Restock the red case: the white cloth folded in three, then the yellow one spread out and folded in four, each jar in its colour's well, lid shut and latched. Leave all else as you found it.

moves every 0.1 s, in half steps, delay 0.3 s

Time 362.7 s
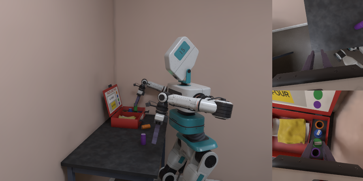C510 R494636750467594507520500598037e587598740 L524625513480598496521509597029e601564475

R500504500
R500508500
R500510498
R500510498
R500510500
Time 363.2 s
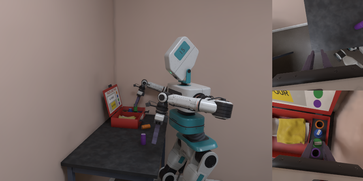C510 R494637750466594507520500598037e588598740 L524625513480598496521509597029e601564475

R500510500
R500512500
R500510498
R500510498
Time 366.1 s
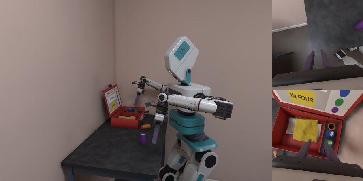C510 R495626722472596503509500600058e577591743 L524625513480598496521509597029e601565476

R523500342494470484500e390454489
R523498344494470486503
R523500346498472490500
R521504348502474492500
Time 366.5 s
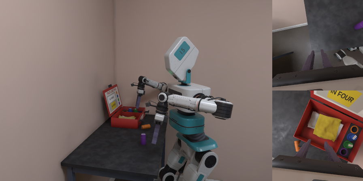C510 R499625689485599496486502599061e556582742 L524625513480598496521509597029e601564476

R519506348500476496500
R519506348496478500500e377444395
R519508350498478502500e387446377
R517508350500480502500e399454355
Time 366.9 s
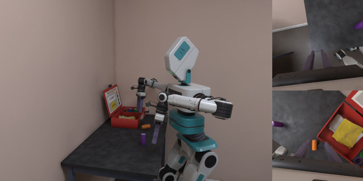C510 R504625656492600495467502594064e525569728 L524625513480598495521509597029e601564476

R517510348498480504500e419464349
R517510350496478504500
R517510356494480506500
R513510368492482508500
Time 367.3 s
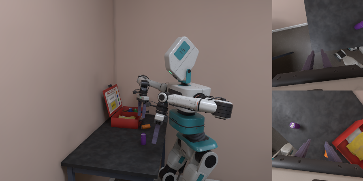C510 R508627624492600495452500588064e503559697 L524625513480598495521509597029e601564476

R509514402492486506500
R505518438494492504500
R500516470496496504500
R500512488
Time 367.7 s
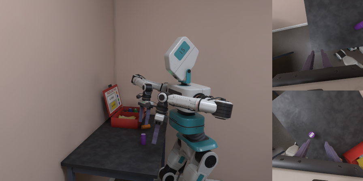C510 R511629595488599492440499580064e497557670 L524625512480598496521509597029e601564476

hold
R500502500
hold
hold
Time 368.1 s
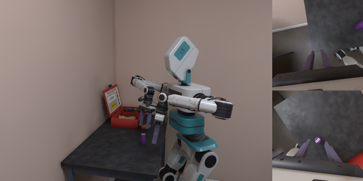C510 R512632589486599490438500578064e496559667 L524625513480598496521509597029e601564476

R496516502500500500497
R494532502500500500494
R494546502
R494554502500500500496
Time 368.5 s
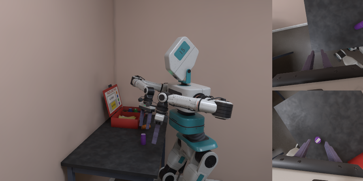C510 R512633589486598489438500578064e496559667 L524625513480598496521509597029e601564476

R496554502
R498550500e496520496
R500540498
R500528498
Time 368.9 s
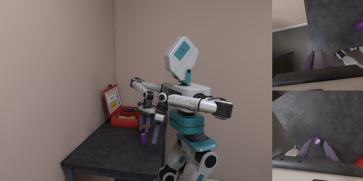C510 R510643590486599490438500578055e495565666 L524625513480598496521509597029e601564476

R500514500
hold
hold
R500500500500500500460
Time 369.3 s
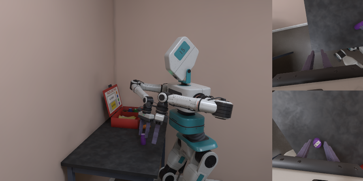C510 R510651589486599490438500578055e494568665 L524625513480598496521509597029e601564475

R500500500500500500460
R500500500500500500460
R500500500500500500460
R500500500500500500490
R500500500500500500490
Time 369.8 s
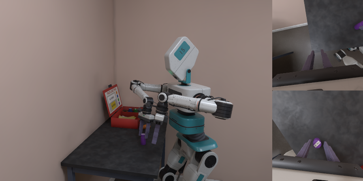C510 R510651589486598489438500578038e494568665 L524625513480598496521509597029e601564475

R500500500500500500490
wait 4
R500486500
R500468502
R500442506
R500420514500500498500
R500410536502502496500
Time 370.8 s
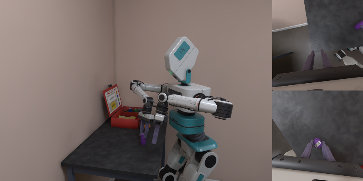C510 R510649589486598489438500578037e494566666 L524625513480598496521509597029e601564475

R499412560502504494500
R499430592502510494500e523472598
R499454620504516492500e533486620
R497474638506520492500e545504634
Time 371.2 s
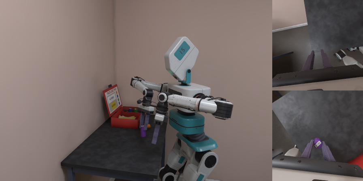C510 R510632595488599490439501579037e497558676 L524625513480598496521509597029e601564475

R497484646506522492500e561518641
R497486650504524490500
R499488650502524488500
R499488650502522490500
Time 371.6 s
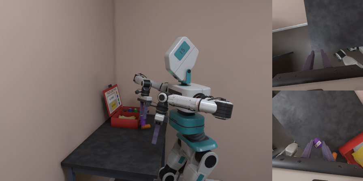C510 R510622622492599493449502586037e507558705 L524625513480598496521508597029e601564475

R497490652506522492500
R497494652506526498500
R495496652506528504500
R493500652504530508500
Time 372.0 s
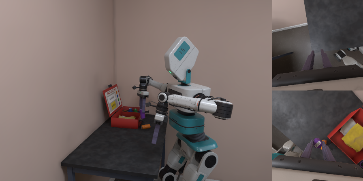C510 R509619654498600493465506593037e531570732 L524625513480598496521508597029e601564475

R491504650502530510500
R491506652502532510500e620538513
R493504654506532508500e612500505
R495504654506532506500e606464499
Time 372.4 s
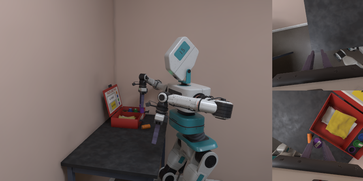C510 R508619687493600495485504599037e560584743 L524625513480598496521508597029e601564475

R495504652506530508500e598440491 Le500498500
R497512642506526508500e576446487
R501522626506520506500e550474490
R505534600506510504500e536498492
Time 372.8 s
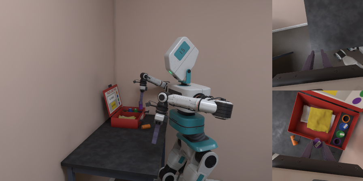C510 R507620719487599498508503600037e584579743 L524625513480598496521509597029e601564475

R509546572504504504500e526508494
R506552542
R502550520
R502540508
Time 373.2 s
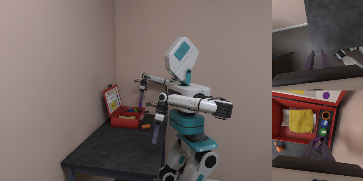C510 R508626743484599502519501598037e592577741 L524625513480598496521509597029e601564476

R500524502
R500510500
hold
hold
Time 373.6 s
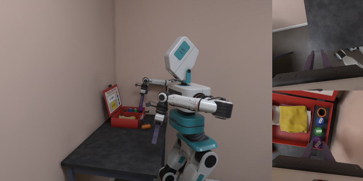C510 R508635747483598503520500598037e594577740 L524625513480598496521509597029e601564475

R500500500
R500504500
R502508502
R502510502
R500512500
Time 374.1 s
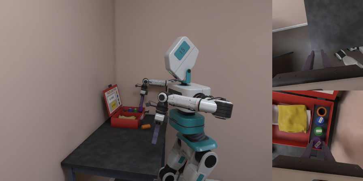C510 R508636747483598503520500598037e594577740 L524625513480598496521509597029e601564475

R500512498
R500510500
R500510500
R500508500
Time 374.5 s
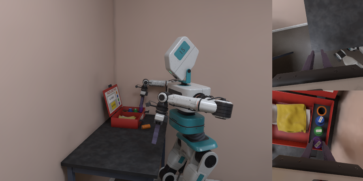C510 R508639747483598503520500598037e595577740 L524625513480598496521509597029e601564475

R500504500
hold
hold
R500508500
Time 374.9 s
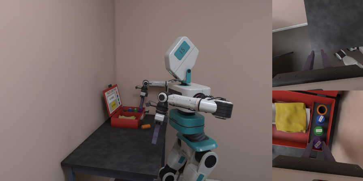C510 R508641747483598503520500598037e595577740 L524625513480598496521509597029e601564475

R500518500
R500528500e500508502
R500536500e500510502
R500530500e500506502
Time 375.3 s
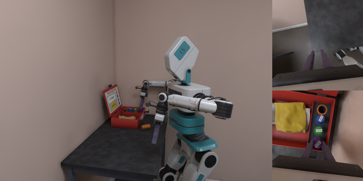C510 R508642747483598503520500598037e595578740 L524625513480598496521509597029e601564475

R500522500500500500511e500504500 Le498500500
R500512500
hold
hold
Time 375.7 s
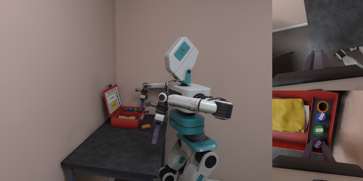C510 R508649748483599503520500598037e595579740 L524625513480598496521509597029e601565476

hold
hold
hold
hold
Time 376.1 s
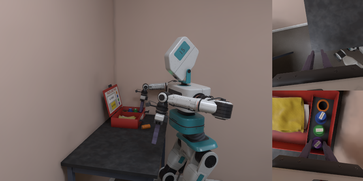C510 R508650748483598503520500598048e595579740 L524625513480598496521509597029e601565475

R500488500
R500472498500500500503
R500450492
R498432482500500498506
R494424458498498498500e482496504
R489426432498492498500
